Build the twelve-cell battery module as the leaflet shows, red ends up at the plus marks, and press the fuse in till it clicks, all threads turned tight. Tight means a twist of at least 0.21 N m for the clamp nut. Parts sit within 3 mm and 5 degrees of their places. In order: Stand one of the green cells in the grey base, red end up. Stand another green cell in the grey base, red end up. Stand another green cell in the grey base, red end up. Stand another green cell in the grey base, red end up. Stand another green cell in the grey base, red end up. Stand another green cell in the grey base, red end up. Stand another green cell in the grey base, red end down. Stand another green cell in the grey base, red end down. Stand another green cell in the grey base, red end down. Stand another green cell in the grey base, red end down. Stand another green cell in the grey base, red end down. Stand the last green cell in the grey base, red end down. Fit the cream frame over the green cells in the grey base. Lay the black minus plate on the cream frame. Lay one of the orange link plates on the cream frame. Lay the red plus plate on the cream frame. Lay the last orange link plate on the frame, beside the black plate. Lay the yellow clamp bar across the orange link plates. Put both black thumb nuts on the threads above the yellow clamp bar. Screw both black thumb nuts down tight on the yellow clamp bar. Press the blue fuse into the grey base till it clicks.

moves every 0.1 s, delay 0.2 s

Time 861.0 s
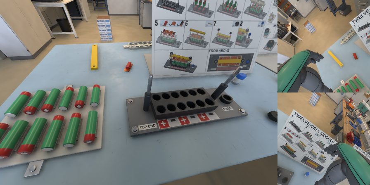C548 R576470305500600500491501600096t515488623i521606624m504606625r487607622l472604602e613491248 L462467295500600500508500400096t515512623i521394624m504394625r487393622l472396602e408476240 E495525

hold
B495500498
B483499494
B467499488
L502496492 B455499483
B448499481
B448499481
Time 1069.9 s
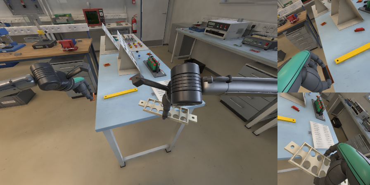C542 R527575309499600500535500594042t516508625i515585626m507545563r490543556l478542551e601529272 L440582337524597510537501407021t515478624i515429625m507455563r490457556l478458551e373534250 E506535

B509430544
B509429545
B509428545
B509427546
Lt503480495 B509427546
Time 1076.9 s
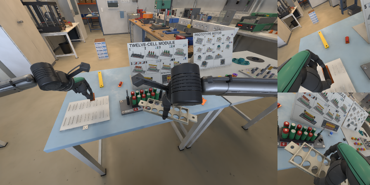C542 R526575309499600500534500594042t515508625i515585626m507545563r490543556l478542551e604529273 L440582337524597510537501407021t516478624i515429625m507455563r490457556l478458551e376534248 E506535

R484496535500484499500
R481496538500483500500
R480495539501482500500e487499509
R480495540501481499500e485497510
R481495540501482500500e484499510
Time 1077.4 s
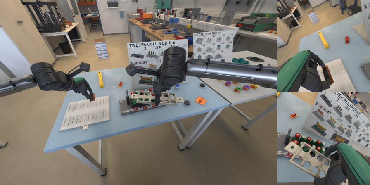C543 R518574326501600498509502600042t515508625i515585626m507545563r490543556l478542551e599529277 L440582337523597510537501407021t515478624i515429625m507455563r490457556l478458551e376534248 E506535

R482496539501483500500e484501510
R483497536501484500500e483502510
R487503526501488500500
R492507515501492500500
R497506506
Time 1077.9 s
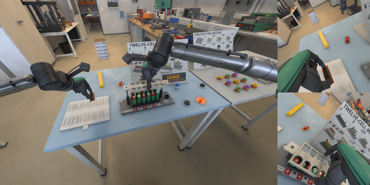C543 R508572347503600499477502597042t515508625i515585626m507545563r490543556l478542551e590529282 L440582337523597510537501407021t515478624i515429625m507455563r490457556l478458551e376534248 E506535

hold
hold
R500500500
R500500500500500501500
R501501501
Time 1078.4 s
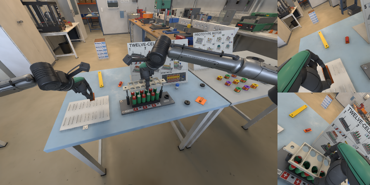C543 R507574349503600500473501596042t515508625i515585626m507545563r490543556l478542551e588530284 L440582337523597510537501407021t515478624i515429625m507455563r490457556l478458551e376534248 E506535

R503502502500500502500
R504503502499500502500
R503503502499499502500
R501503501
R500504500
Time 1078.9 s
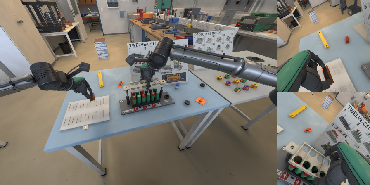C543 R508575350500600499472501596042t515508625i515585626m507545563r490543556l478542551e589531283 L440582337524597510537501407021t515478624i515429625m507455563r490457556l478458551e376534248 E506535

R500503501
R500502501
R500500499
R501500498
R501501499
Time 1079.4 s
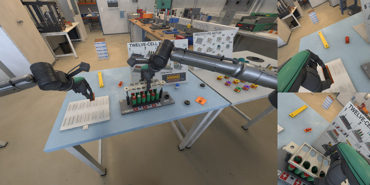C543 R508577351499600499472501596042t515508624i515585626m507545563r490543556l478542551e589533283 L440582337524597510537501407021t515478624i515429625m507455563r490457556l478458551e376534248 E506535

R500502500
hold
hold
hold
R500509500500500501500
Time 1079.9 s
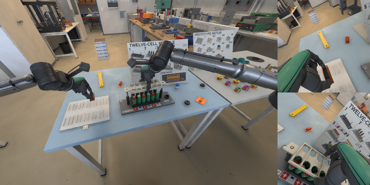C543 R508578351499600499472501596042t515508624i515585626m507545563r490543556l478542551e589533283 L440582337524597510537501407021t515478624i515429625m507455563r490457556l478458551e376534248 E506535

R500519500
R500523500
R500520499500500501500
R500515499e501504499
R501511500t501516499i501485499
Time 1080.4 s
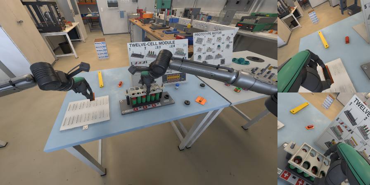C543 R508586351498600498472501596042t515508624i515585626m507545563r490543556l478542551e589536282 L440582337523597510537501407021t515478624i515429625m507455563r490457556l478458551e376534248 E506535

R501505500t500505500i500495500
Rt500499500i500501500
Rt500499500i500501500
R500500500t500498500i500501500
Rt500498500i500502500
Rt500494500i500506500m500500502r500499501l500499501
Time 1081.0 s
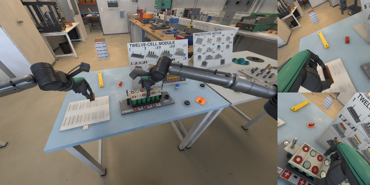C543 R508590351498600498472501596046t515505624i515587625m507545563r490543556l478542551e590538282 L440582337524597510537501407021t515478624i515429625m507455563r490457556l478458551e376534248 E506535

Ri500506500m500499506r500498504
Rr500499504l501498505
Rt500499500m500500506r500499507l501499503
Rm500500506l501499506
Rr500499505
Rr500500502l500499504
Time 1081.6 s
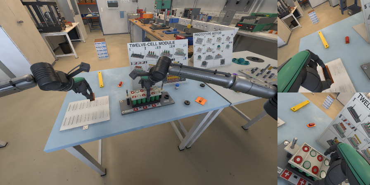C543 R508590351498600498472501596054t515500624i515593625m507544570r490541562l479540555e590538282 L440582337524597510537501407021t515478624i515429625m507455563r490457556l478458551e376534248 E506535

Rr500500501
hold
R500498500 L502499500
R502488500500501500500 L511495502
R507477500500503500500t500502500i500498500 L522490504500501500500
R521473500500507500500t500508500i500492500 L534486506500502500500
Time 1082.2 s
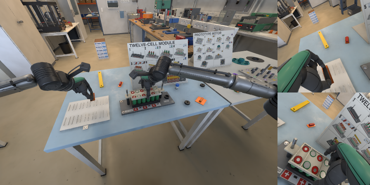C543 R508589351498600498472501596054t515500624i515593625m507544574r490540566l478539559e590538282 L440582337524597510537501407021t515478624i515429625m507455563r490457556l478458551e376534248 E506535

R534474500500512500500t500511500i500489500 L543484508500502500500
R544477501500515499500t500511500i500489500e521487487 L549484508500502500500
R549483501500517499500t500503500i500497500e522488485 L550486509500502500500
R551490501500518499500t500509499i501491499m500500498r500500498l501501498e522494483 L550488509500502500500t502479495i502518496e530496541
R551496501500518499500t500502500i500499500m500500501r500500501l501500500e520498483 L550490509500502500500e534495539
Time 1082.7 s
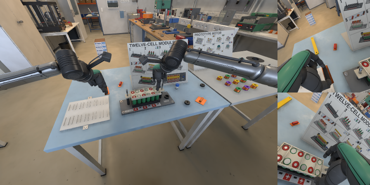C543 R524576351498600500491500600036t515511625i515581626m507544574r490540566l478539559e597532278 L462574341524597509534500406021t515478624i515429625m507455563r490457556l478458551e383534265 E506535

R552502501500518499500t500504500i500494500m499500500r500500501e519500483 L551493509500502500500e537496536
R553506501500518499500t500499500i500503500m499500502l500500501e517501484 L552495509500502500500i502520495e539497533
R552507501500518499500t500499500i500502500e515502484 L552496510501502500500e541498530
R551507502500518499500e513502486 L551497510501502499500e541498525
R550510502500518499500e511503487 L550501509500502499500
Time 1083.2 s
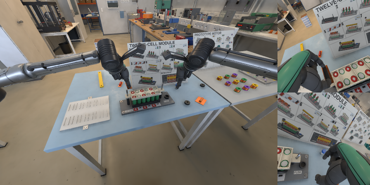C543 R552576352499600501525500597031t515515624i515578625m506544574r490540566l479539559e608531269 L489570346524597507530500405021t516477624i515428625m507455563r490457556l478458551e403532286 E506535

R550514501500518499500e510505488 L550505508500502500500
R548520501500517499500e508506490 L549509508501502500500
R546525501500516499500 L545512508501502499500
R543527502500515499500 L532514506
R538528501500513499500 L517515503
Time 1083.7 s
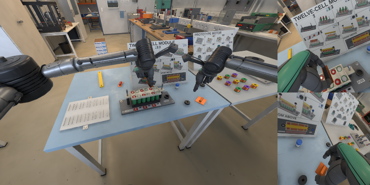C543 R579584353500600501555499583033t515514624i515580625m506544575r490540566l479539559e615533262 L517573351525597507526500404021t516477624i514428625m507455563r490457556l478458551e427532298 E506535

R525525500500509499500 L506509502
R512520500500505500500
R504511500
hold
hold
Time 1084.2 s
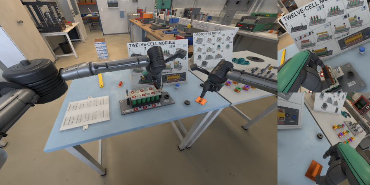C543 R594597354501600500569499572033t515514624i515580625m506544575r490540566l479539559e616538259 L524577353525596507526500403021t516477624i514428625m507455563r490457556l478458551e435535300 E506535

hold
Lt501481495
hold
R500499501
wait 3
R500506497 L501507501500502501500t500482495i503519495
R500512495 L503514503500503501500t500484496i503518496
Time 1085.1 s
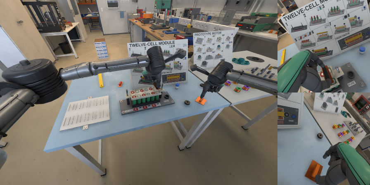C543 R594597354501600500569499572033t515514624i515580625m506544575r490540566l479539559e616539259 L524577353525596507526500403021t516477624i514428625m507455563r490457556l478458551e435535300 E506535

R500515495 L503515502500502501500i503517496
R500515497 L502512501501501501500t501485496i503516496
R500513498e499501501 L500510501i502516497
R500511499 L500507500i502515497
R500505500500501501500 L500504499t501485497
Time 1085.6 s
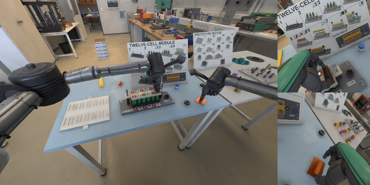C543 R594603353501600500569499572033t515514624i515580625m506544575r490540566l479539559e616541258 L525583354524597506523501403021t515477624i515428625m507455563r490457556l478458551e436538300 E506535

hold
R500500500500500500500
Rt500503500i500497500
Rt500505500i500495500
Rt500505500i500495500
Rt500504500i500495500
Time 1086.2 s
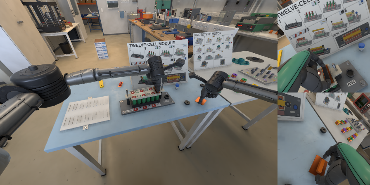C542 R594606353500600500569499572032t515514624i515579625m506544575r490540566l479539559e616541259 L525585354524597507523502403021t515477624i515428626m507455563r490457556l478458551e436539300 E506535

Rt500504500i500495500
Rt500504500i500495500
Rt500504500i500498500
Rt500502499i500496499m500500499
Rt501508498i501491498m501500497r500500498l500500498
Rt501513497i502485497r500500497 L500503500
Rt501514497m500500497l501500497
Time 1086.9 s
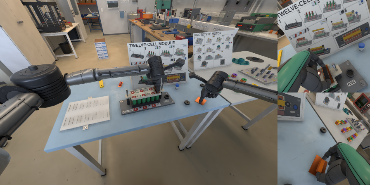C542 R594606353501600500569499572023t515521625i515573626m506544574r490540566l479539559e616541259 L525585354524597507523502403021t515477624i515428626m507455563r490457556l478458551e436539300 E506535

Rt501514497i501486497m500500497r500500497
Rm500500497r500500497l501501498
Rm500500497l501501498
Rm500500497r500500497l500500498
Rm500500497l500500498
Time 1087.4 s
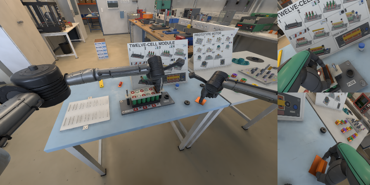C542 R594606353501600500569499572021t515521624i515571625m506544569r490540562l479539556e616541259 L525585354524597507523502403021t515477624i515428626m507455563r490457556l478458551e436539300 E506535

L500502500499499500500
Rm500500497r500501497l500501498 L499501500500498500500t502486497i501514497
L499500500500498501500
L499500500500498501500
Rm500501499r500501499l500501499 L500502499
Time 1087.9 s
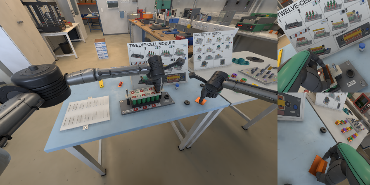C542 R594606353501600500569499572021t515521624i515571625m506544565r490540559l479540553e616541259 L525585354524597507524501403021t515478624i515428626m507455563r490457556l478458551e437539300 E506535

L500505499500499500500
hold
Rt500514497r499501499
hold
hold
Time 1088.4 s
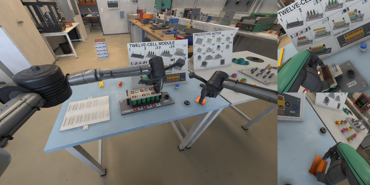C542 R594606353501600500569499572022t515521624i515571625m506545563r490542557l478542551e616541259 L524586354523597508526502404021t516478624i515428625m507455563r490457556l478458551e437539300 E506535

L500503500500500499500
L499502499500500497500
L499501499500501497500
L499500500500501497500e493498499
L499499500500500496500
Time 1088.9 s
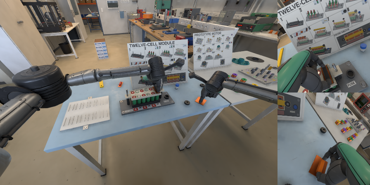C542 R594606353500600500569499572022t515522624i515571625m506545563r490542556l478542551e616541259 L524586354525596508526501404021t516478624i515428625m507455563r490457556l478458551e436539300 E506535

L499498499500500496500
L500498499500501496500
L499497500500501496500
L499497500500500496500t499486497i502515497
L500498500500500497500
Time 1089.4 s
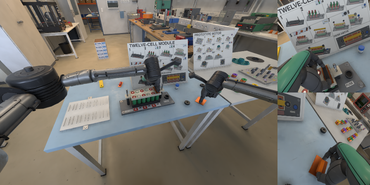C542 R594606353501600500569499572022t515522624i515571625m506545563r490542556l478542551e616541259 L524585354532595508525500403021t516478624i515428625m507455563r490457556l478458551e433539299 E506535

L500501500
L499504500501500499500
L499504500
hold
hold
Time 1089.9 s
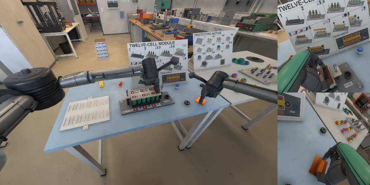C542 R594606352500600500569499572022t515522624i515571625m506545563r490542556l478542551e616541259 L524585354536593508525499403021t514478624i515428626m507455563r490457556l478458551e431541299 E506535

hold
L501499499500500501500
L501498500499500503500
L501498500500499503500t502486497
L500498500500499503500
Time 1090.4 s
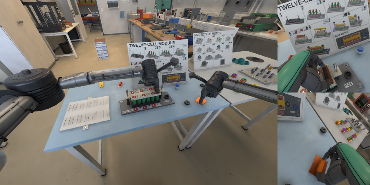C542 R594606352501600500569499572022t515522624i515571625m506545563r490542556l478542551e616541259 L524586354536593509525499403021t514478624i515428626m507455563r490457556l478458551e431541299 E506535

L501498500500499503500
L501498500500499503500
L500501500
L500505499
hold
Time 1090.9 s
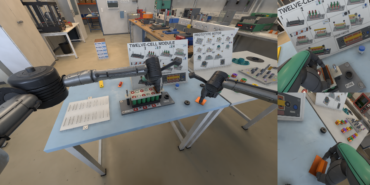C542 R594606352501600500569499572022t514522624i515571625m506545563r490542556l478542551e616541259 L525585354530595509527500404021t515478624i515428626m507455563r490457556l478458551e434539299 E506535

hold
L500501500
hold
Lt501489498i502511498
Lt500496499i500504499
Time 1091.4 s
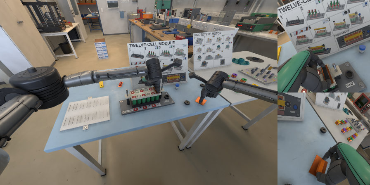C542 R594606353501600500569499572022t514522624i515571625m506545563r490542556l478542551e616541259 L525586354530595509527501404021t515478624i515428626m507455563r490457556l478458551e435540299 E506535

Lt500501500i500499500
Lt500501500i500499500
Lt500502500i500498500
Lt500502500i500498500
Lt500506500i500494500m500500502r500501501l500501501
Lt500508500i500493500m500501505r500500503l500500503
Lt500509501i500492500m500502507r500501505l500501503
Lt500510501i500491500m499501507r500503505l501503504
Lt500511501i500491500m499500506r500502505l501502505
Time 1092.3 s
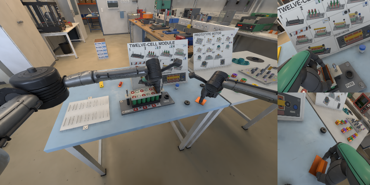C542 R594606353501600500569499572022t515522624i515571625m506545563r490542556l478542551e616541259 L525586354530595509527501404025t515481624i515425625m507456566r490457558l478459553e435540299 E506535

Lr500501504l500500503
Lt499500500i500501500m500500502l500499503
Lt500493499i500505500r500500502l500500502
Lt501486499i501511500m500500498r500500499l501500499
Lt501483498i501514499m500500497r500500497
